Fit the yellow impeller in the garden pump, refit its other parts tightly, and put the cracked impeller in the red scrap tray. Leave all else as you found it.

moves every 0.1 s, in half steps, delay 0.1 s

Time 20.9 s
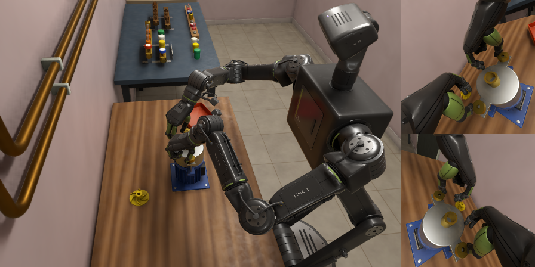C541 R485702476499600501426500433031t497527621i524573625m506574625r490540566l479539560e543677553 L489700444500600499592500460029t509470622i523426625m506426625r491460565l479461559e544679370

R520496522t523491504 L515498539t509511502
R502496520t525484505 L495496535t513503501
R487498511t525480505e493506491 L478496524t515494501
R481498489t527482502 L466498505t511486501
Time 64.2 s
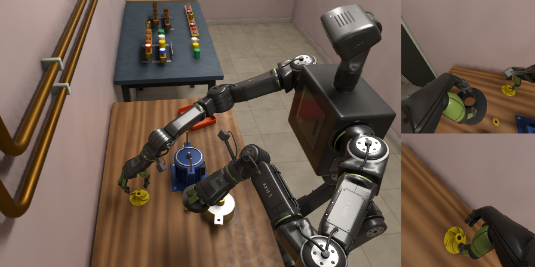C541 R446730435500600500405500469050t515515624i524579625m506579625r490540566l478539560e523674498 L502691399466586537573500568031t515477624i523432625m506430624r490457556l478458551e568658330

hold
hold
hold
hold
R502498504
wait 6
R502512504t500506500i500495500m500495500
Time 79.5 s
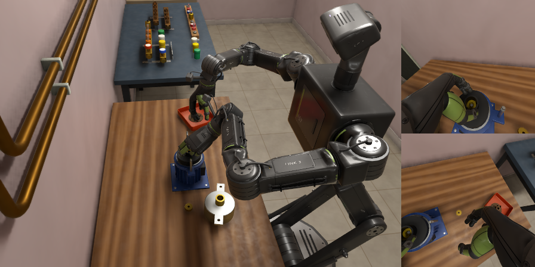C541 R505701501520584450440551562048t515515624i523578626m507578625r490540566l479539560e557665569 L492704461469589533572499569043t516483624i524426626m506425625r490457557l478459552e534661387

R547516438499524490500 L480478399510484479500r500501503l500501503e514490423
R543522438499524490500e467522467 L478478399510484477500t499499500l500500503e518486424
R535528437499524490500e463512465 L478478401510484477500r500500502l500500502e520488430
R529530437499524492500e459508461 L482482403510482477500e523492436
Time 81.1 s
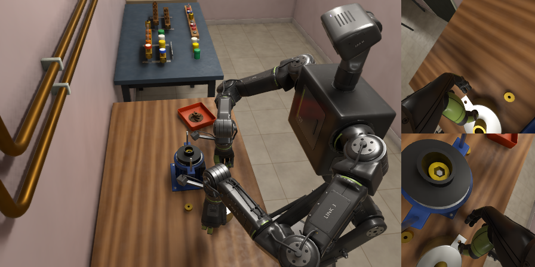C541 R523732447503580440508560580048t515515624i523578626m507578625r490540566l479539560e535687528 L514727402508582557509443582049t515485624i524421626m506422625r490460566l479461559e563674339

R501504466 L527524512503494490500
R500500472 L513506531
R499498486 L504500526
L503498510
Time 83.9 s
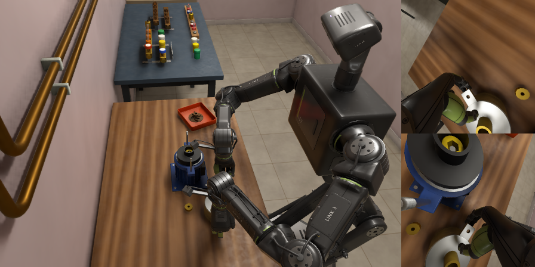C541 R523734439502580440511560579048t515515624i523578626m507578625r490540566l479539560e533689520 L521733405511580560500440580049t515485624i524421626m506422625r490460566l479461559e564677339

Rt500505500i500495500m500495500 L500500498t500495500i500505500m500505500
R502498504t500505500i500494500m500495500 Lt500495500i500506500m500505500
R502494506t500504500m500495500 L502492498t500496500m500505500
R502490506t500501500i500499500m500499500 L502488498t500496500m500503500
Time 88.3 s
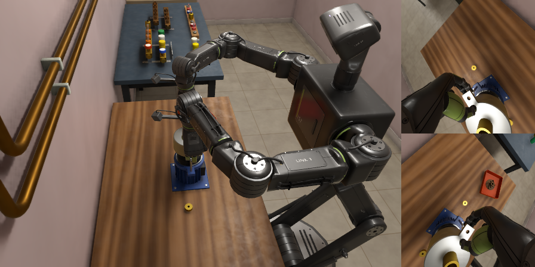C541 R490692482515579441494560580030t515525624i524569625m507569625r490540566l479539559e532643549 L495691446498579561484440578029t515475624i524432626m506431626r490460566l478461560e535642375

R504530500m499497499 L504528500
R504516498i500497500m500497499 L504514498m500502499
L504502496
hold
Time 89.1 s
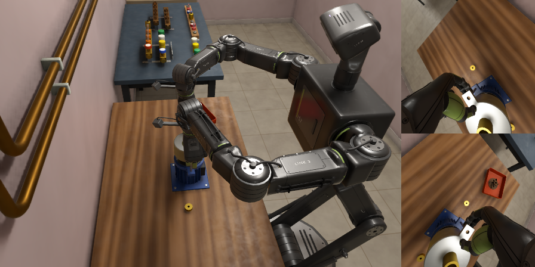C541 R490698482515579441494560580029t515525624i524568625m506568625r490540566l479539559e532647549 L495697446498579561484440578029t515475624i523431625m506431625r490460566l478461560e535646375

hold
hold
Rm500499499 Li500501499
hold
Ri500499500 Lm500501500
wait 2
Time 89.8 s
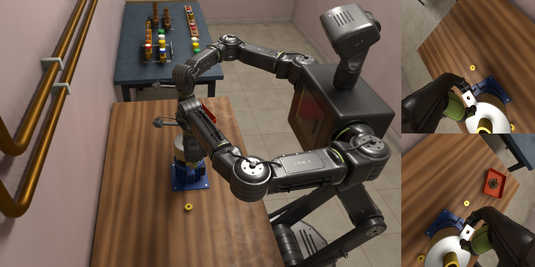C541 R490698482515579441494560580029t515525624i523569625m506569625r490540566l479539559e532647549 L495697446498579561484440578029t515475624i524431625m506431625r490460566l478461560e535645375

R502500500502500498500 L504500498500500498500i500502500
R500506500502500496500 L504506500500500496500
R500510500 L504510500
R502510500m500498500 L504510498i500502500m500502500
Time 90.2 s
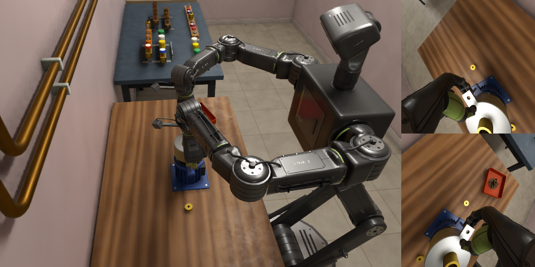C541 R490699482517579442495560580029t515525624i524569625m506569625r490540566l479539559e532647548 L495698446500579561483440578029t515475624i524431625m506431625r490460566l478461560e535646375

R504508500 L504510498
R504508500 L504510498
R502506498m500499500 Li500502500
L502500498
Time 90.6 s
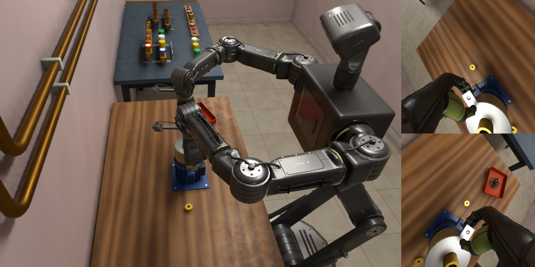C541 R490702482517579442495560580029t515525624i524568625m506568625r490540566l479539559e532648548 L495701446500579561483440578028t515475624i524431625m506432626r490460566l478461560e535648375

Ri501500500
Rm501500500 Lm500501499
hold
hold
R508498501i499499500m500500499 L506504496
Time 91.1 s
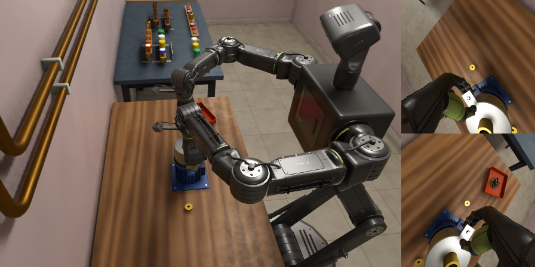C541 R490702482517579442495560580029t515525624i524569625m507569626r490540566l479539559e532648548 L495701446500579561483440578028t515475624i524431626m506432625r490460566l478461560e535648376

R512500505 L508512495
Rm499499499 L506518496m500499500
R504500502 L504520496i500499500
L504522498e500506502
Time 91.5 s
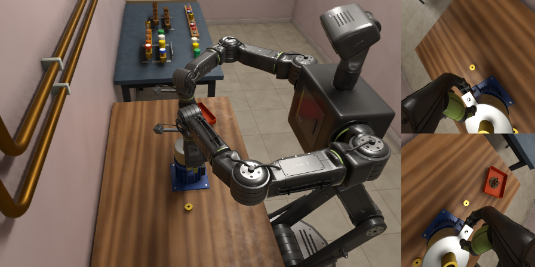C541 R491703483517579442495560580030t515525624i524569626m507570625r490540566l479539559e532649549 L496703446499579561483440578029t515476624i524433625m506432625r490460566l478461560e535649375

L504526500
R502498500 L506526502t502494500i500499500
Rm499497499 L506528504t502491500
Ri500498499 Lt503489499
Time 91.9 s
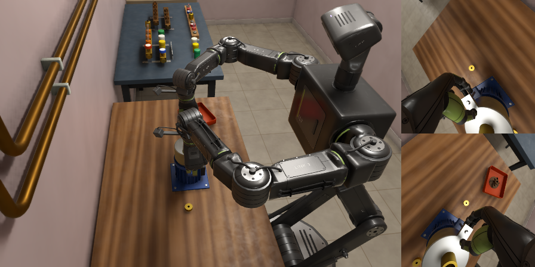C541 R491703482517580442495560580030t515525624i524570626m506570625r490540566l479539559e532649549 L496705445499578562483439577036t513483625i524432625m506431625r490460566l478461560e535650374

Lt504487499
R500500500m500497499 Lt504485499
R500504500 L506516505t504484499
R502512500 Lt504485499
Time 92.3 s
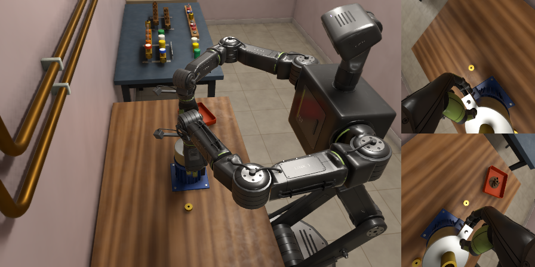C541 R491703483517579442495560580029t515525624i524568625m506569625r490540566l479539559e532649549 L496706445499578562483438577035t513481625i524431625m506431625r490460566l478461560e535650374

R502518500i500501500m500499500 Lt504485498
R500520498m500501501 Lt504484498
R502522500i500501501m500502501 Lt505484497
R504522498t502503500 Lt504484497
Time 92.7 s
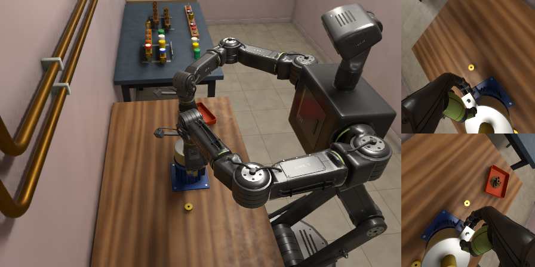C541 R491706483516579441495560580031t513522624i524569625m506567625r490540566l479539559e533650549 L496706445499578562483438577032t514479625i524431625m506431625r490460566l478461560e535650374

R504520496502500498500t503506500 Lt504484497
R503512494t503508500 L502512500t504484497
R505506494t504510500 L504506500t504484497
R505504494t504511500 L504506500t504484497
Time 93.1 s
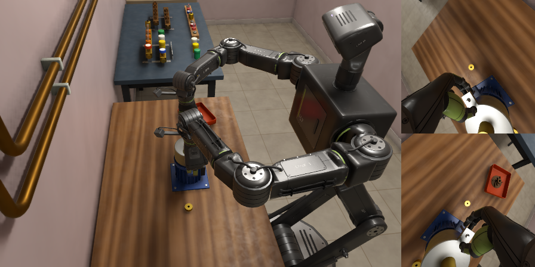C541 R491706483516578440495561579035t513519625i524569626m506569625r490540566l479539559e533651550 L496705446499578562483439577031t515477625i524431625m506431625r490460566l478461560e535650374

Rt504510499
Rt504510499
Rt505510499
Rt505510499
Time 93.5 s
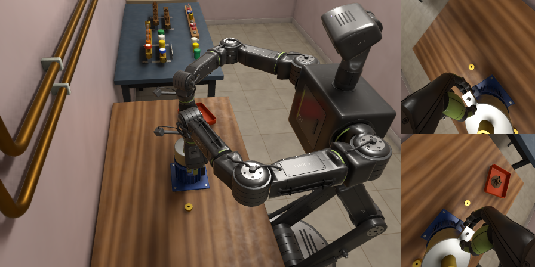C541 R491706483516578440495561579031t514522625i524569626m506569625r490540566l479539559e533650550 L496705446499579562483439577028t516475625i524431625m506431625r490460566l478461560e535650374

Rt505510498
Rt505510498 Lt502487496
R502514498t505511498 L502512496
R502518498 L502514496
R504522498 L504516496t502487497
R504522498 L504520496
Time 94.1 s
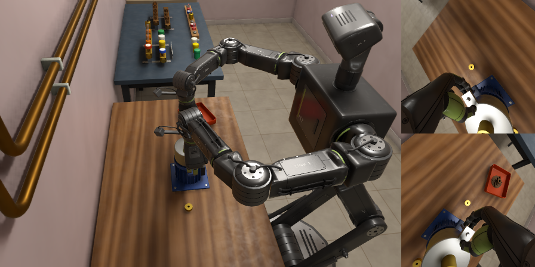C541 R491706483516578440494561579031t514523624i524569626m506569625r490540566l479539559e533650549 L496705446499579562483439577029t516475624i524431625m506431625r490460566l478461560e535650375

R504522498t506513498 L502524496
Rt503508499 L502520498t502490498
R502506498 L504510498
R502500498 L504500500t503489498
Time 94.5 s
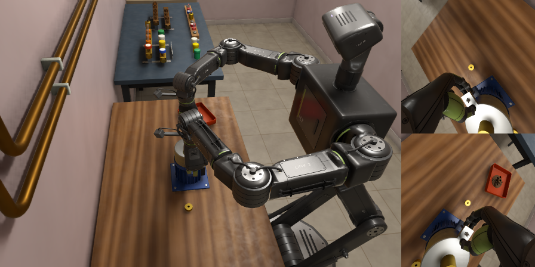C541 R491707483516578440495561579029t515525624i524569626m506569625r490540566l479539559e533651550 L496706445499578562483439577028t515474624i524431625m506431625r490460566l478461560e535651374

R502500498 Lt502489498
R504500498 L504500498498500498500t502491498
Rt503506499 Lt503493499
Lt502494499
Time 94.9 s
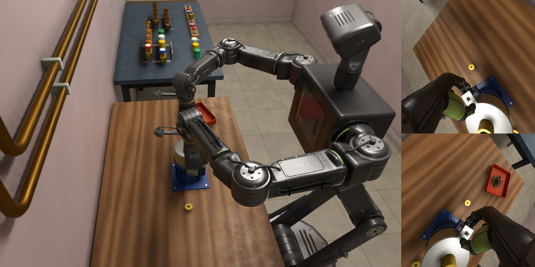C541 R491707482517579441495561579027t516527624i524569626m506569625r490540566l479539559e533651549 L496706446500579561483439578025t516471624i524431625m506431625r490460566l478461560e535650375

Rt502505499 Lt502495499
Rt501504499 Lt501496499
Rt501498500i500505500m500505500 Lt501502500i500495500m500495500
R500498506t501489500i500512500m500513500 L503498492t501512500i500488500m500488500
R501490512t501486500 L505492486t501515500
R499480516t500486500 L505480482t500515500
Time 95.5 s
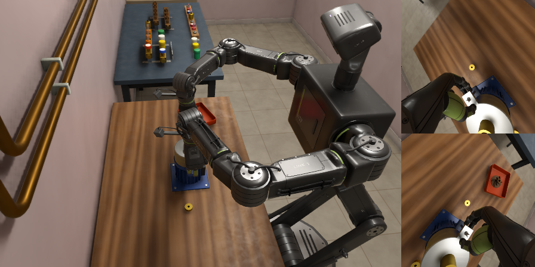C541 R491707483517579441495560580035t516524624i524574626m506574625r490540566l479539559e533651550 L496706445500579561483440578034t516475624i524426625m506426625r490460566l478461560e535650374

R499474518t498493500 L506474479t499508500
R498474530t498498500 L507474467t498503500i500499500
R497478540 L508478455500502500500
R495484543502490504500 L502486454496510502500
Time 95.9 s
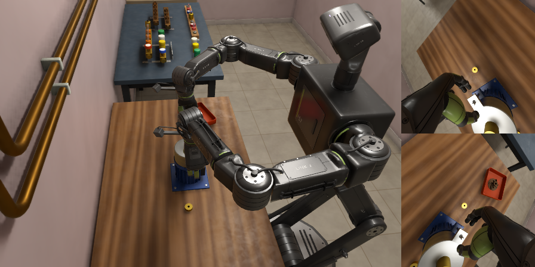C541 R490702488517579441495560580055t516511624i524581626m506582625r490540566l479539559e535649552 L497701440500579561483440578054t516488624i524419625m506419625r490460566l478461560e536648370

R495492537505478510500 L497494460493520507500
R496496530507472511500 L495496466491528509500
R496498526507468513500 L493498468489532511500e505486488
R496502524507466515500 L494502470489534513500e505486488
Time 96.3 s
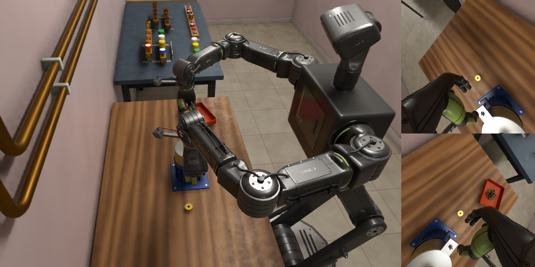C541 R489701497520582446481557580054t515512624i524581626m506582625r490540566l479539559e538648557 L497700431504582557496443582054t515488624i524419625m506419625r490460566l478461560e538646364

R498508524509466515500 L496508472489534511500e503490492
R499516518509468513500 L496514478489534511500
R501520510507468513500 L497520484489534513500
R500520504507466515500 L499520490489534513500
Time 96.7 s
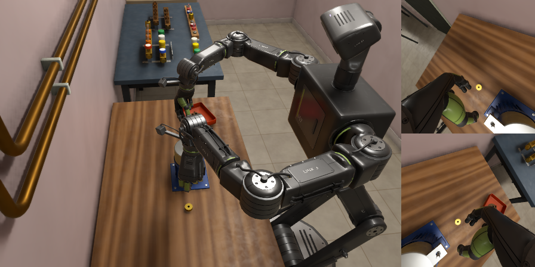C541 R488703503523587457456549575054t515512624i524581626m506582625r490540566l479539559e541648560 L495702426511587548522451584054t515488624i524419625m506419625r490460566l478461560e539644362

R500522502507466515500 L502522494489534511500
R502522500507468513500 L502522496489532511500
R504524500507468513500e506502505 L502524496491532511500
R504526498507468515500 L502526498491534511500
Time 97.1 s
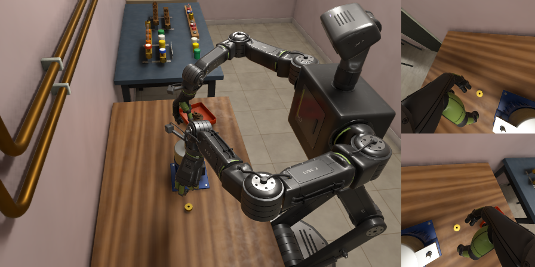C541 R488708504524592468433539563054t515512624i524581626m506582625r490540566l479539559e544649562 L495707424514592537547461579054t515488624i524419625m506419625r490460566l478461560e540645361

R502528498507466515500 L502530498489534513500
R504530498507466513500 L502532500489532513500
R504532498507468513500e506508504 L502532500489532511500e498504502
R504532496507468515500e508512505 L502532502489534511500
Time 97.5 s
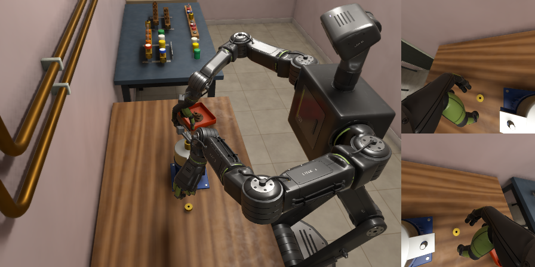C541 R488715504520596479415528545054t515512624i524581626m506582625r490540566l479539559e546651564 L495714423513596526569472567054t515488624i524419625m506419625r490460566l478461560e540647361

R504532496507466515500 L502532502489534513500
R504532496507466513500 L504532500491534513500
R504530498507468513500 L504532500491532511500
R504530498507468515500 L504534500489532511500
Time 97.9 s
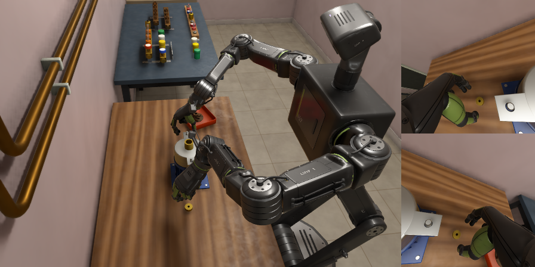C541 R488723504514598489404516523054t515512624i524581626m506582625r490540566l479539559e548653565 L494722424510598514586484548054t515488624i524419625m506419625r490460566l478461560e540648361

R504532498507468515500 L504532502489534513500
R504530498505470514500 L504528500491532511500
R504526498505472512500 L504528498491528509500e500504500
R504522498505476510500 L504524498493524509500
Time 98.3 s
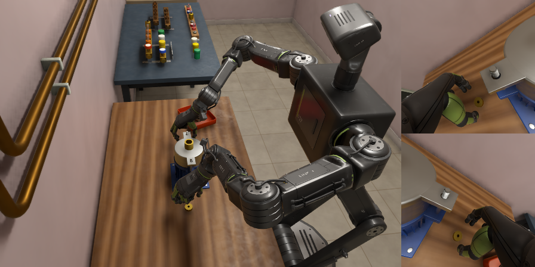C541 R488730504505600497400505500054t515512624i524581626m506582625r490540566l479539559e551656567 L494729424504600504596495527054t515488624i524419625m506419625r490460566l478461560e540652360

R504514498505482508500 L504516500496518506500
R504506498502490506500 L504508500498508504500
hold
R502498498 L502498500500500500500
